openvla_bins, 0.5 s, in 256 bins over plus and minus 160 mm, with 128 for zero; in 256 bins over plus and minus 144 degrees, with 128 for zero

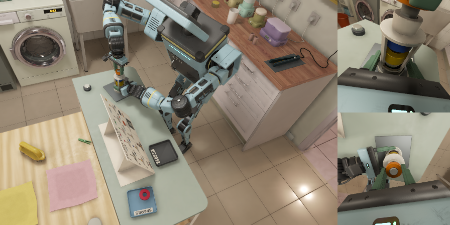R -308 -257 1541, -11 62 78, -77 -54 33, 40. L -319 -182 1633, -68 -31 67, 71 -49 50, 68. Base. Camera 1241, 11 -62 -78

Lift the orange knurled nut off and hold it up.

129 126 125 132 104 98 79 128 128 128 128 128 128 135 128 128 128
